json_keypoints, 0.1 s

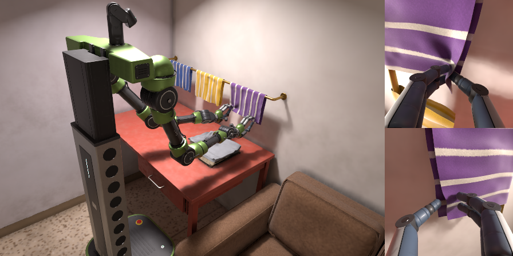R 805 -238 1000, 94 -7 33, -33 2 94, 29, tips 0 -23 145, 12 22 147, -12 23 146. L 835 -35 1014, 94 -7 32, 32 -3 -95, 0, tips 0 6 147, 12 -7 148, -12 -7 147. Base. Camera -538 -1050 1747, 62 62 -47, 72 -69 4
{"right": {"points": [691.5, -230.0, 960.8, 812.6, -238.6, 977.3, 796.5, -237.6, 1023.5], "thumb": [0.0, -23.3, 145.2], "index": [11.5, 22.3, 146.7], "middle": [-11.5, 23.4, 146.4]}, "left": {"points": [721.6, -26.7, 975.0, 838.1, -35.7, 1004.3, 831.7, -35.1, 1023.2], "thumb": [0.0, 6.2, 146.8], "index": [11.5, -7.1, 147.7], "middle": [-11.5, -7.2, 147.3]}, "base": [0.0, 0.0, 0.000]}

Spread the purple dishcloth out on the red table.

{"right": {"points": [692.9, -229.7, 969.7, 812.7, -238.2, 989.8, 799.1, -237.4, 1028.9], "thumb": [0.0, -19.7, 144.5], "index": [11.5, 17.3, 146.7], "middle": [-11.5, 19.4, 146.4]}, "left": {"points": [721.5, -26.7, 975.0, 837.9, -35.8, 1004.3, 831.5, -35.2, 1023.2], "thumb": [0.0, 4.2, 145.8], "index": [11.5, 0.0, 146.7], "middle": [-11.5, -0.2, 146.3]}, "base": [0.2, 0.0, 0.000]}
